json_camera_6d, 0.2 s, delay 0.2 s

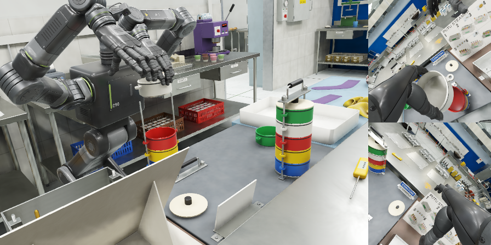R -128 -107 742, 9 93 34, 79 14 -59, 96, tips 15 -36 106, 21 130 107, 4 130 108, -13 130 105, -31 124 85. L -105 -142 998, 10 93 35, -67 -20 71, 96, tips 14 13 122, 21 -109 122, 4 -108 125, -13 -105 122, -28 -103 103. Base. Camera 542, -9 -93 -34
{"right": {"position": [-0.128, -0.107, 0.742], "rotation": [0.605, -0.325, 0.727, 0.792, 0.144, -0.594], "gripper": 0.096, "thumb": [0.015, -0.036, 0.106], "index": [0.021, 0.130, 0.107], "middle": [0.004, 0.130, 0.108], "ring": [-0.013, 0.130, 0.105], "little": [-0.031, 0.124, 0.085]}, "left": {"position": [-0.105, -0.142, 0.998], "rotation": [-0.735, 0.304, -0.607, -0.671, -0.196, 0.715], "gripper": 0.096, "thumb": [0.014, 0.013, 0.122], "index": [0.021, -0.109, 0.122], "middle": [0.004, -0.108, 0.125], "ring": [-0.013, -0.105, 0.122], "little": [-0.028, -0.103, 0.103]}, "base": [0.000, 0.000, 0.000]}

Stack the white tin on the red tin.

{"right": {"position": [-0.128, -0.107, 0.742], "rotation": [0.604, -0.326, 0.727, 0.792, 0.144, -0.594], "gripper": 0.096, "thumb": [0.015, -0.036, 0.106], "index": [0.021, 0.130, 0.107], "middle": [0.004, 0.130, 0.109], "ring": [-0.013, 0.131, 0.105], "little": [-0.031, 0.126, 0.084]}, "left": {"position": [-0.103, -0.112, 1.009], "rotation": [-0.735, 0.301, -0.608, -0.672, -0.208, 0.711], "gripper": 0.092, "thumb": [0.013, 0.001, 0.124], "index": [0.020, -0.100, 0.125], "middle": [0.005, -0.096, 0.127], "ring": [-0.012, -0.101, 0.123], "little": [-0.028, -0.103, 0.103]}, "base": [0.000, 0.000, 0.000]}
